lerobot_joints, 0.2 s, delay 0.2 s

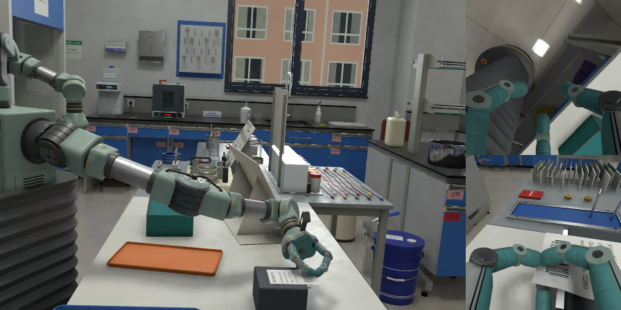R joints 31 71 -31 40 51 -117 -96, 160 -893 924, -71 -60 -37, -42 78 -46, 1, tips 0 -10 132, 9 1 132, -7 4 133. L joints 132 26 -123 112 -82 80 51, 438 118 1067, 3 0 -100, 100 8 3, 46, tips 0 31 147, 27 -15 146, -26 -15 147. Torso joints 356. Base. Camera -867 -1156 1389, 89 43 -17, 44 -90 5
{"right_j1.pos": 30.8, "right_j2.pos": 70.7, "right_j3.pos": -30.9, "right_j4.pos": 39.9, "right_j5.pos": 51.4, "right_j6.pos": -117.2, "right_j7.pos": -95.7, "right_grip.pos": 1, "right_thumb_x.pos": 0.0, "right_thumb_y.pos": -9.6, "right_thumb_z.pos": 132.2, "right_index_x.pos": 8.8, "right_index_y.pos": 0.7, "right_index_z.pos": 132.0, "right_middle_x.pos": -6.5, "right_middle_y.pos": 4.1, "right_middle_z.pos": 133.0, "left_j1.pos": 131.6, "left_j2.pos": 26.2, "left_j3.pos": -123.2, "left_j4.pos": 111.5, "left_j5.pos": -82.2, "left_j6.pos": 79.6, "left_j7.pos": 50.7, "left_grip.pos": 32, "left_thumb_x.pos": 0.0, "left_thumb_y.pos": 31.2, "left_thumb_z.pos": 146.7, "left_index_x.pos": 26.7, "left_index_y.pos": -15.1, "left_index_z.pos": 146.4, "left_middle_x.pos": -26.3, "left_middle_y.pos": -15.5, "left_middle_z.pos": 146.5, "t1.pos": 356.0, "forward.pos": 0.0, "left.pos": 0.0, "turn_left.pos": 0.0}

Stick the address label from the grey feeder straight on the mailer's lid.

{"right_j1.pos": 32.2, "right_j2.pos": 73.5, "right_j3.pos": -29.1, "right_j4.pos": 43.4, "right_j5.pos": 53.3, "right_j6.pos": -122.0, "right_j7.pos": -96.5, "right_grip.pos": 0, "right_thumb_x.pos": 0.0, "right_thumb_y.pos": -4.2, "right_thumb_z.pos": 128.8, "right_index_x.pos": 0.1, "right_index_y.pos": -0.1, "right_index_z.pos": 126.9, "right_middle_x.pos": 1.5, "right_middle_y.pos": -3.7, "right_middle_z.pos": 126.0, "left_j1.pos": 131.6, "left_j2.pos": 26.3, "left_j3.pos": -123.2, "left_j4.pos": 111.6, "left_j5.pos": -82.2, "left_j6.pos": 79.6, "left_j7.pos": 50.7, "left_grip.pos": 32, "left_thumb_x.pos": 0.0, "left_thumb_y.pos": 31.2, "left_thumb_z.pos": 146.7, "left_index_x.pos": 27.3, "left_index_y.pos": -15.1, "left_index_z.pos": 146.7, "left_middle_x.pos": -26.6, "left_middle_y.pos": -15.8, "left_middle_z.pos": 146.6, "t1.pos": 356.0, "forward.pos": 0.1, "left.pos": 0.0, "turn_left.pos": 0.0}
